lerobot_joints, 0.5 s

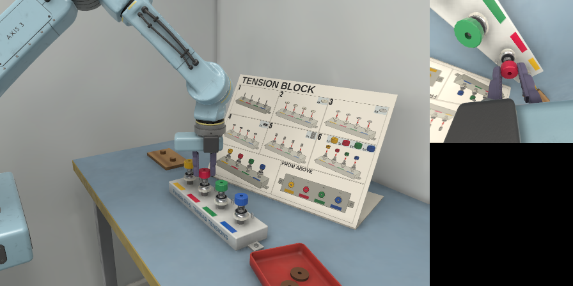R joints 1 42 -28 100 12 53 64, 558 -172 92, 0 1 -100, -88 48 0, 25. Torso joints 518. Camera 161 -805 427, 51 79 -34, 84 -54 0
{"j1.pos": 0.6, "j2.pos": 41.8, "j3.pos": -27.5, "j4.pos": 99.7, "j5.pos": 12.4, "j6.pos": 52.6, "j7.pos": 64.0, "grip.pos": 35, "t1.pos": 518.2}

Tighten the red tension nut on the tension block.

{"j1.pos": -10.9, "j2.pos": 47.5, "j3.pos": -47.4, "j4.pos": 101.6, "j5.pos": 27.3, "j6.pos": 60.3, "j7.pos": 113.6, "grip.pos": 0, "t1.pos": 518.3}
